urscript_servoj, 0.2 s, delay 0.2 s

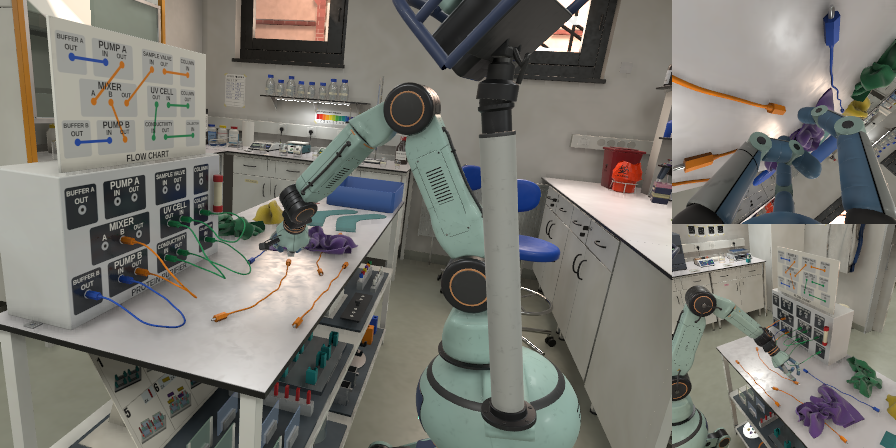R joints 6 10 118 -69 36 114, 462 -192 41, 31 -60 -74, 35 -65 67, 38, tips 0 28 101, 23 13 146, -23 13 147. Torso joints 145. Base. Camera 10 928 455, 27 -93 -25, -95 -29 8
servoj([0.1054, 0.1723, 2.0657, -1.2126, 0.6273, 1.9839])
rq_move(187)
set_thumb([0.000, 0.028, 0.101])
set_index([0.023, 0.013, 0.146])
set_middle([-0.023, 0.013, 0.147])
set_torso([0.145])
set_base([0.000, 0.000, 0.0000])

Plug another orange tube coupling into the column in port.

servoj([0.1009, 0.1981, 2.0874, -1.2939, 0.6112, 2.0934])
rq_move(186)
